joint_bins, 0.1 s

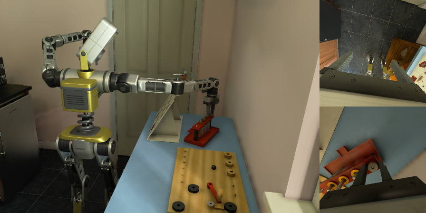R joints 29 87 -30 45 -92 88 -95, 270 -735 988, 0 0 -100, 77 -63 0, 35. L joints 128 28 -113 72 -58 98 -141, 497 180 1227, 0 0 -100, 0 -100 0, 110. Torso joints 467. Base. Camera -1362 -620 1626, 93 13 -35, 14 -99 3

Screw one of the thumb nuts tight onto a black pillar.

128 128 128 128 128 128 128 80 128 128 128 128 128 128 128 255 128 128 128 128
